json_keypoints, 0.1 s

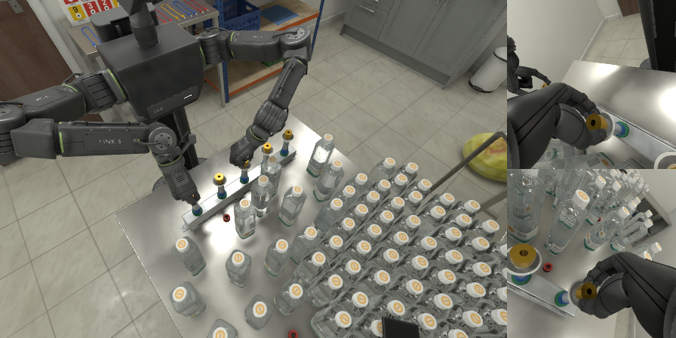R 447 -142 171, -15 3 -99, 98 -13 -16, 20, tips 12 23 104, 20 56 105, 5 55 105, -8 35 48, -18 35 43. L 447 58 170, 7 13 -99, 45 88 15, 20, tips 15 -22 104, 20 -55 106, 5 -55 105, -9 -35 47, -18 -35 43. Base. Camera 831 -242 823, -43 38 -82, 64 77 3
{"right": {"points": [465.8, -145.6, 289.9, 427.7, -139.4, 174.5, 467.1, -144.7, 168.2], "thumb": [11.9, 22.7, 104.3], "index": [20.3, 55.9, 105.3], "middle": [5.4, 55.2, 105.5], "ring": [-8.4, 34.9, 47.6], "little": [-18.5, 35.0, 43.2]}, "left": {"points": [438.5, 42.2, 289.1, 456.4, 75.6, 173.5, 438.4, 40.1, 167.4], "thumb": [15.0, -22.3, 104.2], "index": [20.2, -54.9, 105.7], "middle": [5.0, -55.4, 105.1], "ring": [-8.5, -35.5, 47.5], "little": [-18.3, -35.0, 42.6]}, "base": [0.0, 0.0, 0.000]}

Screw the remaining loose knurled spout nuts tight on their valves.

{"right": {"points": [463.6, -149.9, 289.6, 436.5, -136.0, 172.8, 459.9, -148.2, 169.0], "thumb": [11.9, 23.7, 104.3], "index": [20.3, 56.9, 105.3], "middle": [5.4, 55.2, 106.5], "ring": [-8.4, 35.0, 47.3], "little": [-18.0, 34.3, 43.8]}, "left": {"points": [436.1, 45.6, 288.9, 457.5, 65.5, 171.7, 438.4, 47.4, 168.2], "thumb": [15.0, -21.3, 104.1], "index": [19.2, -54.9, 105.8], "middle": [5.0, -54.3, 105.0], "ring": [-8.9, -35.1, 47.8], "little": [-17.8, -34.4, 42.8]}}
